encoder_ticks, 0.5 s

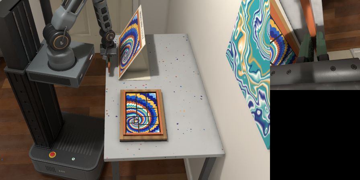R joints -44 32 139 -1 9 120, 265 197 881, 0 0 -100, -96 -27 0, 10. Torso joints 587. Base. Camera 687 -1105 2007, -14 69 -71, 98 21 1
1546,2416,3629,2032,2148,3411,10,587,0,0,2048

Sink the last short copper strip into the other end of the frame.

1716,2350,3660,2043,2181,3062,0,587,0,0,2048
